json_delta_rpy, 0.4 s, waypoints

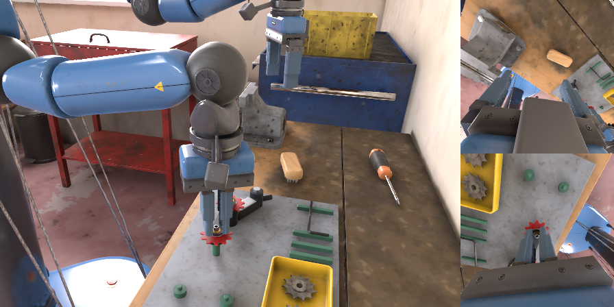R 459 -299 867, 0 0 -100, -97 -26 0, 13. L 575 47 1002, 0 0 -100, 29 -96 0, 94. Base. Camera 491 -740 1202, -3 90 -45, 100 4 2

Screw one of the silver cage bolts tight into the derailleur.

{"right": {"position": {"x": 0.4, "y": -0.1, "z": 0.1}, "rotation": {"roll": -0.2, "pitch": 0.0, "yaw": 47.7}, "grip": 0.00}}
